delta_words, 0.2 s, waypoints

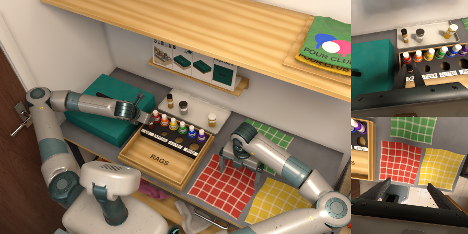R 161 1209 700, 0 100 0, 86 0 -51, 128. L -210 1292 1075, 29 82 49, 86 0 -51, 20. Base. Camera 1404, -5 77 64, 100 7 0

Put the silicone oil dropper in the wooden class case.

R right 0 L down 7 close 2 B500500500
